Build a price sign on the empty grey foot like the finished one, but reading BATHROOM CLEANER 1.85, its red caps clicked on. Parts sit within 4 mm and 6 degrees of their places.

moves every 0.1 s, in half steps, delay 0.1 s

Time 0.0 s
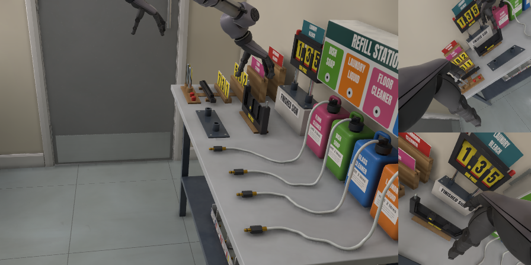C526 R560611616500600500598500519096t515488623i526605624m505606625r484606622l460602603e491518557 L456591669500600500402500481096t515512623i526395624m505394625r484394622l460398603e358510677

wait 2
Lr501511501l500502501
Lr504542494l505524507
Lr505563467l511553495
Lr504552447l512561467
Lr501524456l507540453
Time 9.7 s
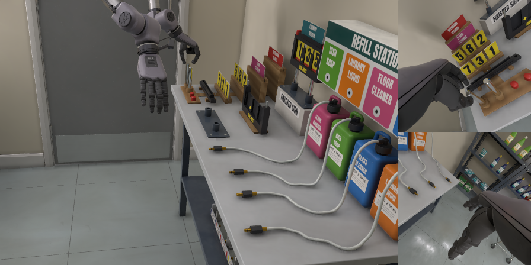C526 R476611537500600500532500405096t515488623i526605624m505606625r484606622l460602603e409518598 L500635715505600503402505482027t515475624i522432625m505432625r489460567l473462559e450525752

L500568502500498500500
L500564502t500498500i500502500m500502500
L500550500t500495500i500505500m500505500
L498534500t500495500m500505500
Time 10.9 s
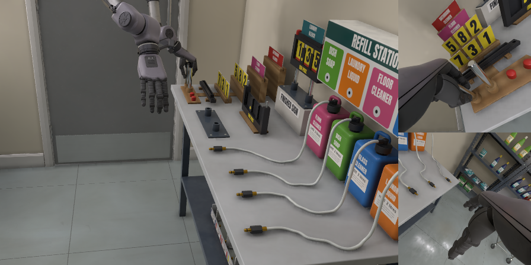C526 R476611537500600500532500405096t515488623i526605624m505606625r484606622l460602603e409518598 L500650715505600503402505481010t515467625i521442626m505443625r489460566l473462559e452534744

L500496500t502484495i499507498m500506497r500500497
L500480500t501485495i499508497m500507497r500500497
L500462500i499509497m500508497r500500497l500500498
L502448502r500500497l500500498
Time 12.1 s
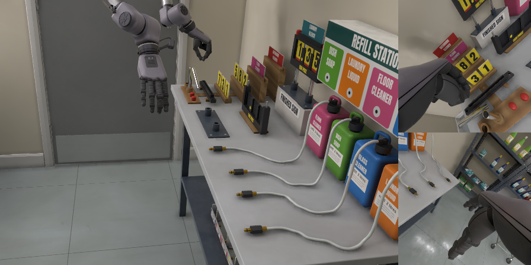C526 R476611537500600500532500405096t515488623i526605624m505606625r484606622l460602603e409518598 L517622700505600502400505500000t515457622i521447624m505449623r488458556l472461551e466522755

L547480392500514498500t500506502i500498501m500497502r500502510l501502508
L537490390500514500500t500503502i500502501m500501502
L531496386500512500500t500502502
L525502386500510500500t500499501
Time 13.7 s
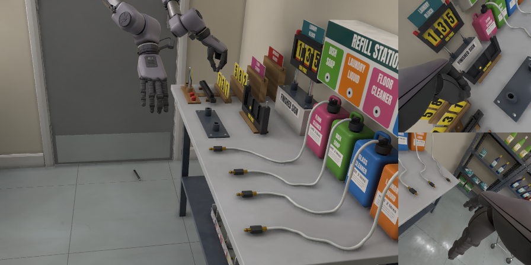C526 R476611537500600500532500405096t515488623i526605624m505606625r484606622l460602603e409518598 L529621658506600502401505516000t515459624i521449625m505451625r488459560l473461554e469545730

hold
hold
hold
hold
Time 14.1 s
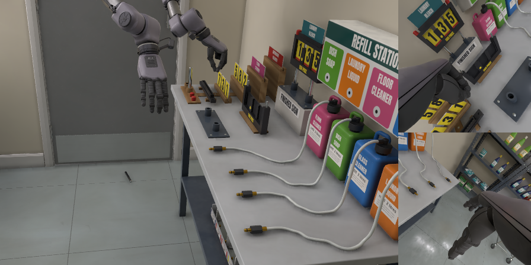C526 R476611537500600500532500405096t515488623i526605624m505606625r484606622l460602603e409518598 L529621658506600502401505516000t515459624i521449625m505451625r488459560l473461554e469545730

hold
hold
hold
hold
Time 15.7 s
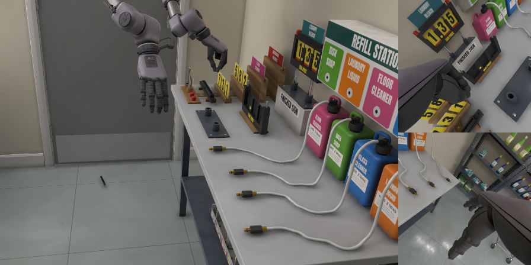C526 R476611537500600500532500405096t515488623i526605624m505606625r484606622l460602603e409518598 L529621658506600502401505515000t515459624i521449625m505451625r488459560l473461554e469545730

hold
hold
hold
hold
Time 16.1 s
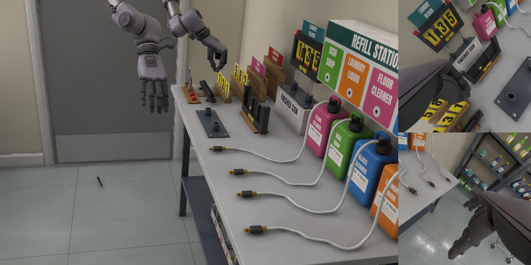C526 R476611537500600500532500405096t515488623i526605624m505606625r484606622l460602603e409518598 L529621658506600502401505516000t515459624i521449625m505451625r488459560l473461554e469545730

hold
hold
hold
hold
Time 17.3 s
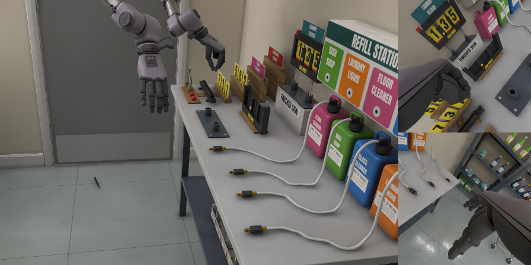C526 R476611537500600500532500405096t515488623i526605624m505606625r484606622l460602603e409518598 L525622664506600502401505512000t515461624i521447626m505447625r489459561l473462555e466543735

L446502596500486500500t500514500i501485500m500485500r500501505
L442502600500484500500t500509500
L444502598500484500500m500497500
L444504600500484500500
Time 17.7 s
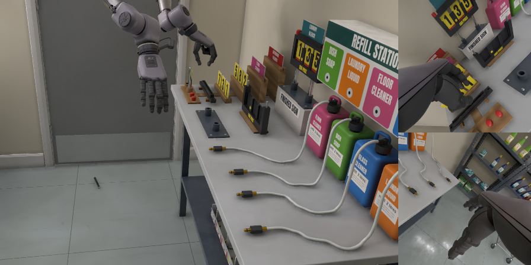C526 R476611537500600500532500405096t515488623i526605624m505606625r484606622l460602603e409518598 L514622684506600502400506501027t515474624i522432626m505432625r489460566l473462559e457532746

L446508602500484500500
L450514600500484502500
L458522596500482502500
L466528590500482500500
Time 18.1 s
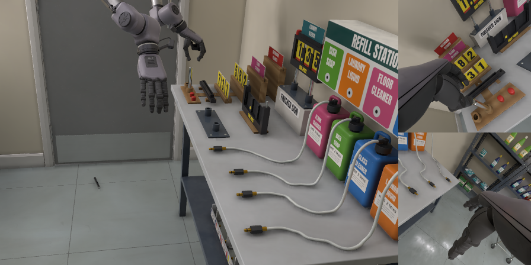C526 R476611537500600500532500405096t515488623i526605624m505606625r484606622l460602603e409518598 L503625705505600503401505489028t515475625i522432626m505432625r489460566l473462559e450522754

L480528566500486500500
L490522544500490500500
L498512522
L498504508
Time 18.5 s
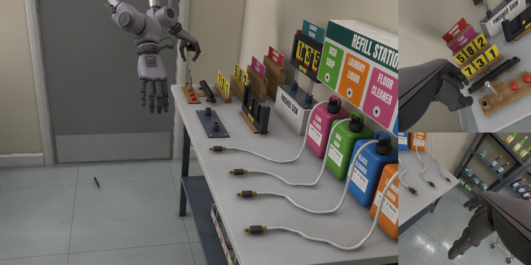C526 R476611537500600500532500405096t515488623i526605624m505606625r484606622l460602603e409518598 L500629715505600503402505482028t515475625i522432626m505432625r489460566l473462559e449520755

hold
hold
L504498484
L506498468
L508498448
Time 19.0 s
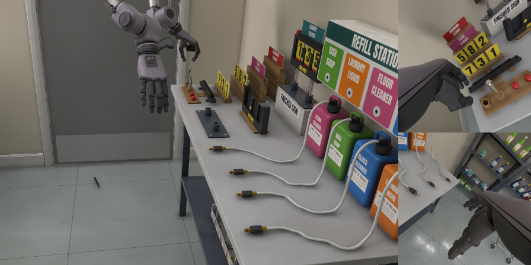C526 R476611537500600500532500405096t515488623i526605624m505606625r484606622l460602603e409518598 L500629713505600503402505482028t515475625i522432626m505432625r489460566l473462559e449522754

L510498442500498502500
L510500446
L508504462
L504504480
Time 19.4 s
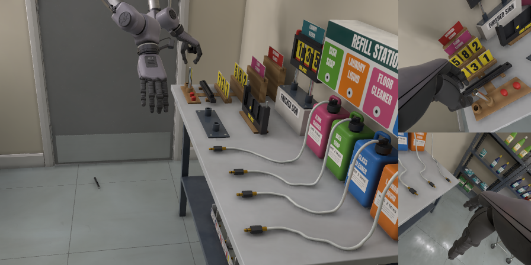C526 R476611537500600500532500405096t515488623i526605624m505606625r484606622l460602603e409518598 L502629703504600503402505481028t515475625i522432626m505432625r489460566l473462559e448528749

hold
hold
hold
L500514500
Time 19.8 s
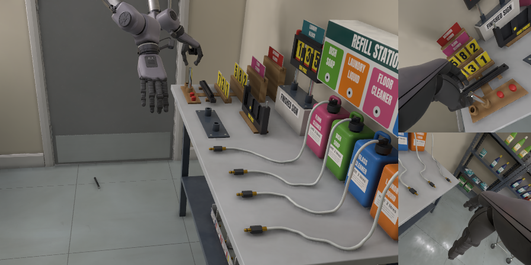C526 R476611537500600500532500405096t515488623i526605624m505606625r484606622l460602603e409518598 L503629701504600503402505481028t515475625i522432626m505432625r489460566l473462559e448528749

L500530502
L500550500500500498500
L500562500
L498568500
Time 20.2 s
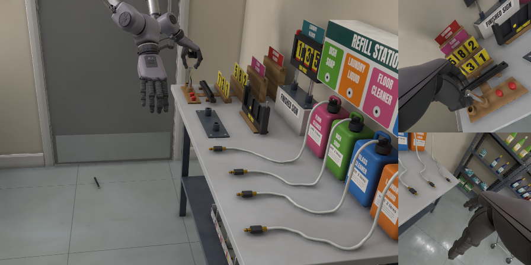C526 R476611537500600500532500405096t515488623i526605624m505606625r484606622l460602603e409518598 L503636702505600503402506481028t515475625i522432626m505432625r489460566l473462559e449533744

L498566502500502500500t500497500i500503500m500502500
L498552502t500493500i499506500m500505500
L500534500
L500516500t500495500i499506500m500505500
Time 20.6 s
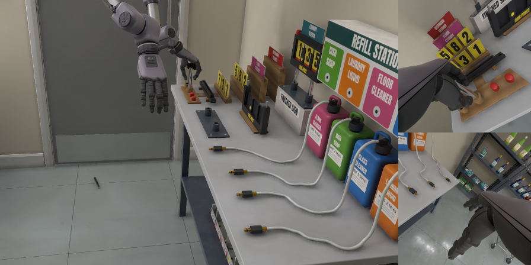C526 R476611537500600500532500405096t515488623i526605624m505606625r484606622l460602603e409518598 L502648702505600503402506482020t515470625i522436626m505435625r489460566l473462559e451539739

Lt500495500i499506500m500505500
Lt500495500i499506500m500505500
Lt500497500m500505500
Lt500500499i500501499m500505500
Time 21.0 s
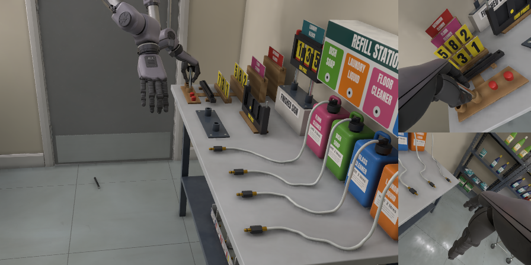C526 R476611537500600500532500405096t515488623i526605624m505606625r484606622l460602603e409518598 L502650702505600503402506482011t515467625i522441626m505441625r489460566l473462559e451539738

Lt501495498i500504498m500501499
Lt501488497i499507498m500502498r500500498l500500499
Lt502485496m500502498r500500497l500500497
L502498500i499507498m500504498
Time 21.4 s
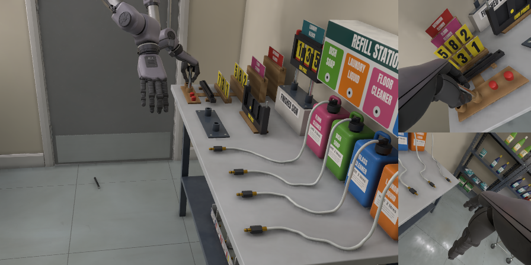C526 R476611537500600500532500405096t515488623i526605624m505606625r484606622l460602603e409518598 L502650702505600503402506482009t514466625i521442626m505442625r489460565l473462559e451539738

L502480500t502488496i499508497m500505498r500500497
L500460500r500500497l500500498
L500446498l500500498
L502442494t502487496i499509497r500500497l500500498
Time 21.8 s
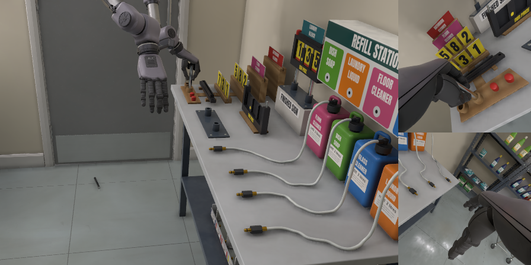C526 R476611537500600500532500405096t515488623i526605624m505606625r484606622l460602603e409518598 L503644702505600503402505482008t514465624i521442626m505442625r489460561l473462556e450536742

L506442474500506500500t502485495m500506497l500499498
L512444452500510500500t502484495i499510497r500499497l500499498
L518446424500514498500l500499498
L524454404500516498500r500499498l500499498
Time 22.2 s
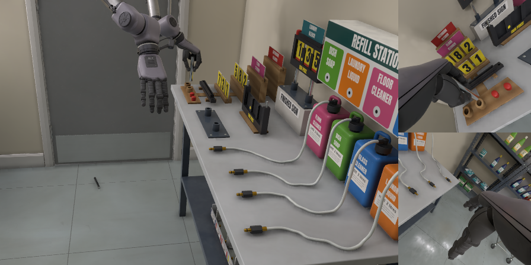C526 R476611537500600500532500405096t515488623i526605624m505606625r484606622l460602603e409518598 L504633695505600503401505486008t514465624i521442626m505442625r488459558l473461553e449533744

L527462390500516500500r500499498
L529470388500514500500
L529478386500512500500
L529486386500512500500
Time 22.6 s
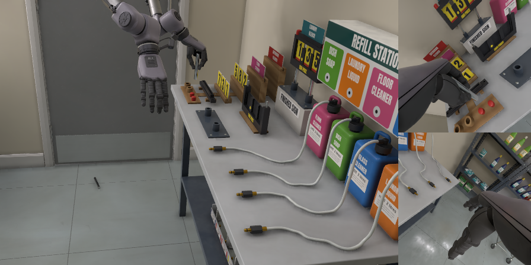C526 R476611537500600500532500405096t515488623i526605624m505606625r484606622l460602603e409518598 L510625673506600503400506497008t514465624i521442626m505442625r488458556l472461552e450542734

L529492386500512500500
L531496386500514500500
L531502384500514500500
L531506386498514500500
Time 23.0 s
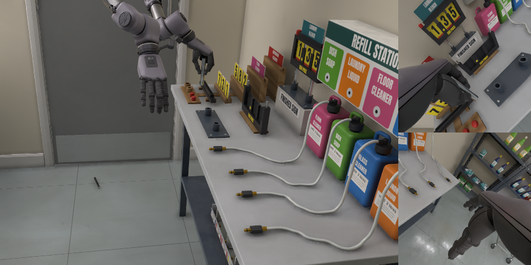C526 R476611537500600500532500405096t515488623i526605624m505606625r484606622l460602603e409518598 L516624649506600502400505506008t514465624i521442626m505442625r488458556l472461552e454552717

L529512386498514500500
L531518388500516500500
L531528390500516500500
L531536392500518498500
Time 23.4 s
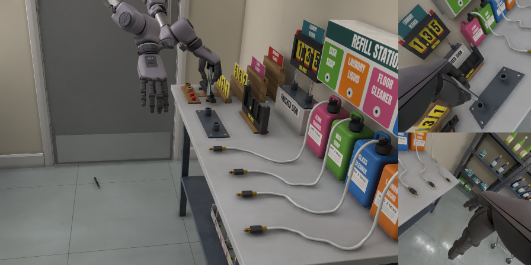C526 R476611537500600500532500405096t515488623i526605624m505606625r484606622l460602603e409518598 L522627626506600502402505517008t514465624i521442626m505442625r488458556l472461552e460558697

L528544402500520498500
L524548414498522500500
L518544438498518500500
L512534462498510500500
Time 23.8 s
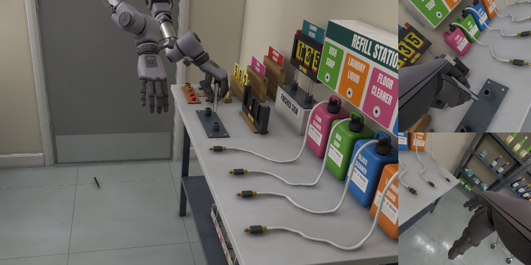C526 R476611537500600500532500405096t515488623i526605624m505606625r484606622l460602603e409518598 L528636607506600501405506530008t514465624i521442626m505442625r488458556l472461552e467559680

L504520484500504500500
L502508494
hold
hold
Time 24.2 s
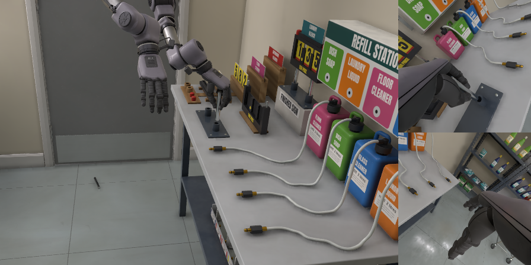C526 R476611537500600500532500405096t515488623i526605624m505606625r484606622l460602603e409518598 L529640603507600501406506533008t514465624i521442626m505442625r488458556l472461552e468559677

L500502500496500502500
L498504500494500504500
L498510500
L498516500
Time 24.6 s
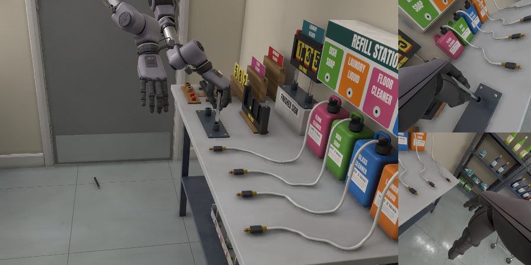C526 R476611537500600500532500405096t515488623i526605624m505606625r484606622l460602603e409518598 L528641603505600498406505533008t514465624i521442626m505442625r488458556l472461552e469559677

L500518500
L500518500
Lt504485495i499510496r500499500l500499499
L500504500
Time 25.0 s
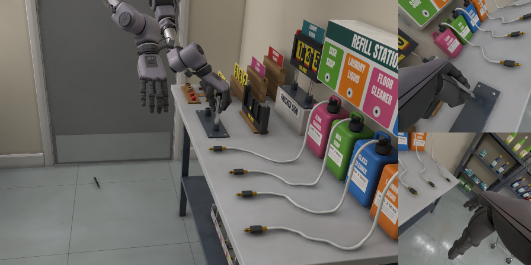C526 R476611537500600500532500405096t515488623i526605624m505606625r484606622l460602603e409518598 L528644603505600498406505533008t514465624i521442626m505442625r488458556l472461551e469558675

hold
hold
L502512502498500502500
L502526502496500504500t501488497i499508498m500504499
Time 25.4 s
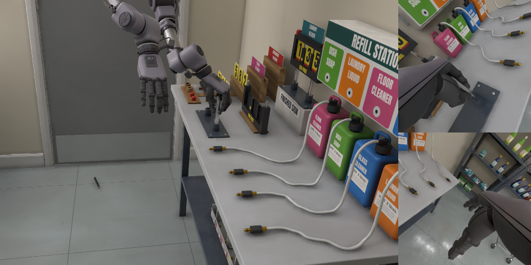C526 R476611537500600500532500405096t515488623i526605624m505606625r484606622l460602603e409518598 L528644603505600498406505533008t515465624i521442626m505443625r488457556l472460551e470558675

L504530504494500504500t500496499i500503499m500501499
L502524502496500504500t500501500i500499500m500499500
L502514502
Lt501500500i500499500m500499500
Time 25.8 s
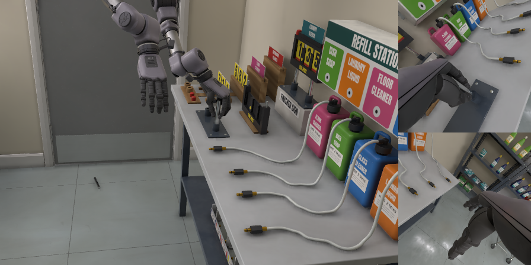C526 R476611537500600500532500405096t515488623i526605624m505606625r484606622l460602603e409518598 L529650604502600495406503533011t515467625i522441626m505441625r488457556l472460551e472558673

L500500500498500500500t500501500i500499500m500499500
Lt500503500i500497500m500497500
Lt500506499i501493499m500493500r500501503l500501502
Lt500507499i501492499m500492500r500502506l501502505
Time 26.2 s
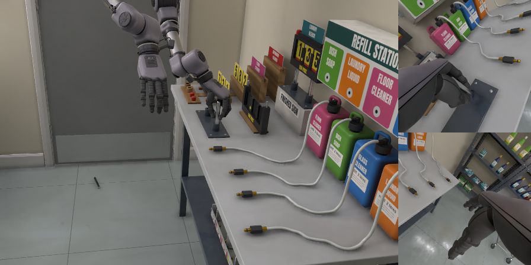C526 R476611537500600500532500405096t515488623i526605624m505606625r484606622l460602603e409518598 L529650604502600494406503533015t515469625i522438626m505439625r488457556l472460551e472558673

Lt500505500r500503507l501503506
Lt500502500i500498500r500501506l500502505
Lr500500504l500500504
Ll500500503
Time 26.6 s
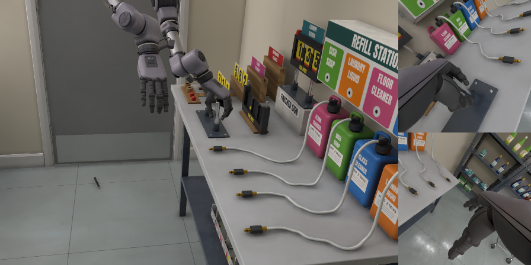C526 R476611537500600500532500405096t515488623i526605624m505606625r484606622l460602603e409518598 L529650604502600494406503533028t515475624i522432625m505432625r489460564l473463557e472558673

hold
Lr500500501
hold
hold
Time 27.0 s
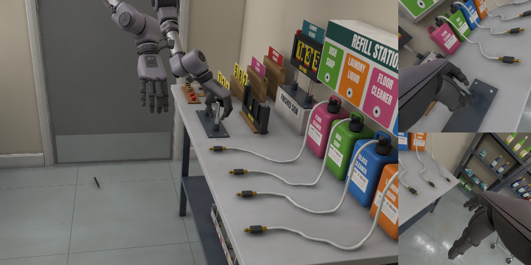C526 R476611537500600500532500405096t515488623i526605624m505606625r484606622l460602603e409518598 L529650604502600494406503533027t515474624i522432625m505432625r489460566l473463559e472558673

hold
hold
hold
hold
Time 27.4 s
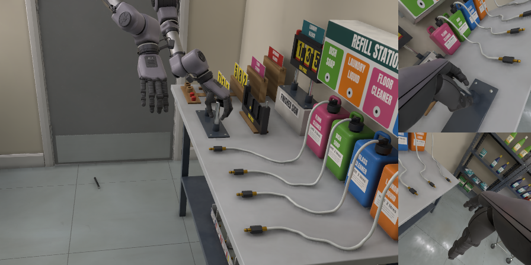C526 R476611537500600500532500405096t515488623i526605624m505606625r484606622l460602603e409518598 L529650604502600494406503533027t515474624i522432625m505432625r489460566l473463559e472558673

hold
hold
L500482500
L500460500
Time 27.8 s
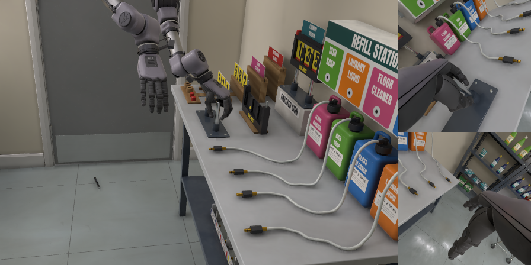C526 R476611537500600500532500405096t515488623i526605624m505606625r484606622l460602603e409518598 L529649604502600494406504533027t515474624i522432625m505432625r489460566l473463559e472558674

L500444500
L500436500
L500432500
L502432502502498502500
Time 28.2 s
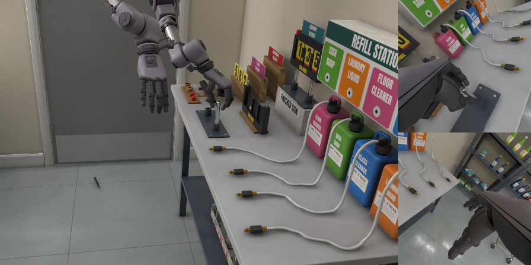C526 R476611537500600500532500405096t515488623i526605624m505606625r484606622l460602603e409518598 L529636604502600494406504533027t515474624i522432625m505432625r489460566l473463559e469559681

L510426510508494510500
L520418518512492516500
L534416534514492518500
L548418548514494518500
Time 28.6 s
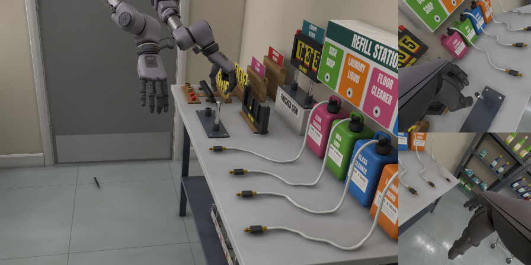C526 R476611537500600500532500405096t515488623i526605624m505606625r484606622l460602603e409518598 L532620608493600500404493528027t515474624i522432625m505432625r489460566l473463559e473558686

L562426560512494516500
L572438568510494512500
L578450574510496510500
L582458578508496510500
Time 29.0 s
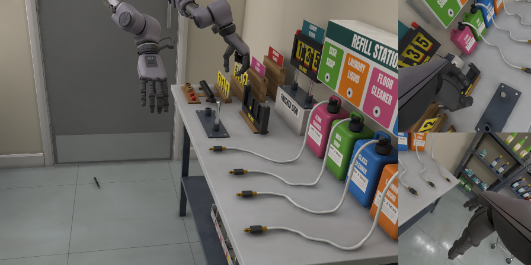C526 R476611537500600500532500405096t515488623i526605624m505606625r484606622l460602603e409518598 L545607621483598507405482524027t515474624i522432625m505432625r489460566l473463559e492553698

L584466580506496510500
L584474582506496508500
L584478582506496508500
L582482580506496508500
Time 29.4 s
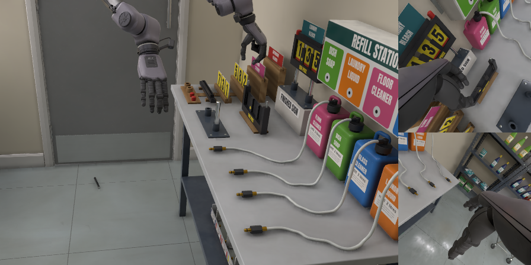C526 R476611537500600500532500405096t515488623i526605624m505606625r484606622l460602603e409518598 L562601638477597510405475520027t515474624i522432625m505432625r489460566l473463559e514536713

L580486578
L574490572502498504500
L556492556
L538494536500500500500
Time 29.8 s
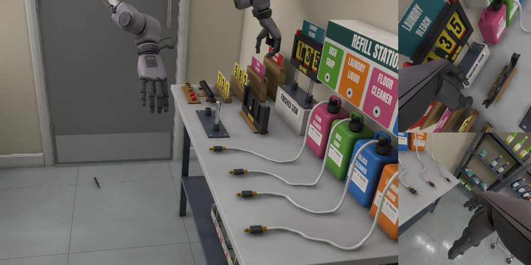C526 R477611537500600500532500405096t515488623i526605624m505606625r484606622l460602603e409518598 L576599653474596512406472518027t515474624i522432625m505432625r489460566l473463559e529515720

L518498518
hold
hold
hold
E496500
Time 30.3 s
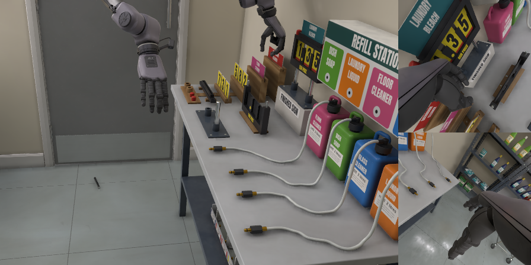C526 R476611537500600500532500405096t515488623i526605624m505606625r484606622l460602603e409518598 L579599655474596512406472519027t515474624i522432625m505432625r489460566l473463559e530512721

E482499
E461498
E436496
E409495
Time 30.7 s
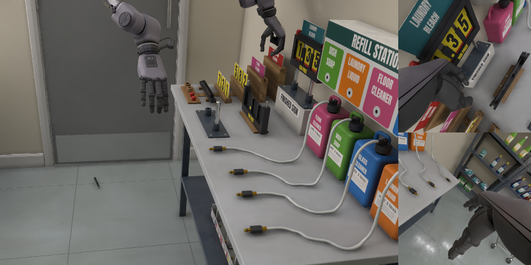C526 R476611537500600500532500405096t515488623i526605624m505606625r484606622l460602603e409518598 L579599655474596512406472519027t515474624i522432625m505432625r489460566l473463559e530512721

E385493
E363492
E345490
E331489
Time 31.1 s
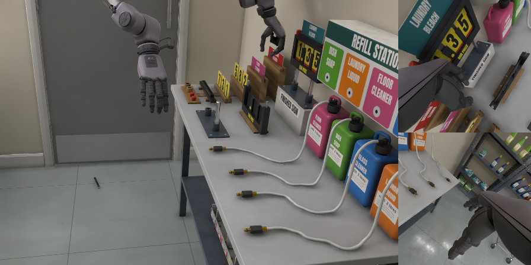C526 R476611537500600500532500405096t515488623i526605624m505606625r484606622l460602603e409518598 L579599655474596512406472519027t515474624i522432625m505432625r489460566l473463559e530512721

E320489
E314489
E312489
E314489
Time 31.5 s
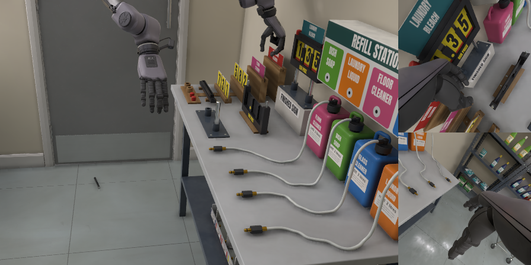C526 R476611537500600500532500405096t515488623i526605624m505606625r484606622l460602603e409518598 L579599655474596512406472519027t515474624i522432625m505432625r489460566l473463559e530512721

E322489
E334490
E349491
E369492
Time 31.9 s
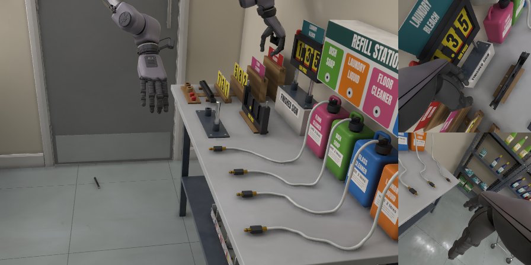C526 R476611537500600500532500405096t515488623i526605624m505606625r484606622l460602603e409518598 L579599655474596512406472519027t515474624i522432625m505432625r489460566l473463559e530512721

E393493
E418495
E445496
hold
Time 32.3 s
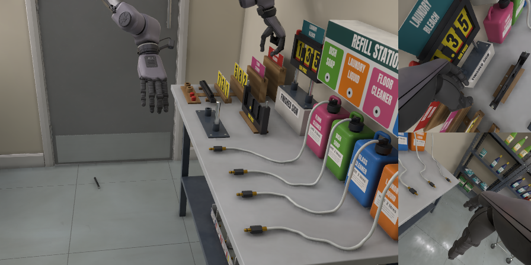C526 R476611537500600500532500405096t515488623i526605624m505606625r484606622l460602603e409518598 L579599655474596512406472519027t515474624i522432625m505432625r489460566l473463559e530512721

hold
hold
hold
hold
hold
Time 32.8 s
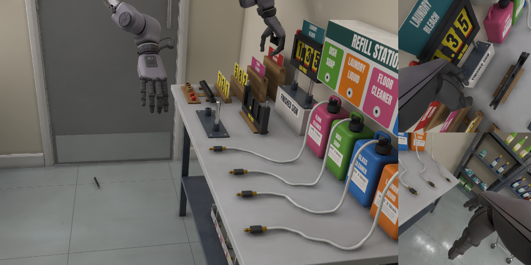C526 R476611537500600500532500405096t515488623i526605624m505606625r484606622l460602603e409518598 L579599655474596512406472519027t515474624i522432625m505432625r489460566l473463559e530512721

hold
L489508517503500507500
L477516535504498512500
L464530558506498516500
L454540573507496519500
L445546583507496522500
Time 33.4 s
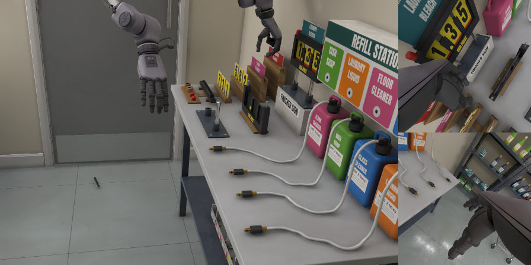C526 R477611537500600500532500405096t515488623i526605624m505606625r484606622l460602603e409518598 L573603663466593515408464517027t515474624i522432625m505432625r489460566l473463559e532505724

L444546585507498519500
L443546587507498519500
L442546588507498519500
L442546588506498516500
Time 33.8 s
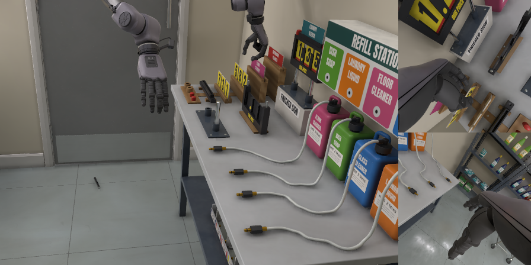C526 R476611537500600500532500405096t515488623i526605624m505606625r484606622l460602603e409518598 L561612681453586518414451513027t515474624i522432625m505432625r489460566l473463559e530502729

L440544590506498516500
L438542591506498516500
L442538588506498513500
L439538592506498513500
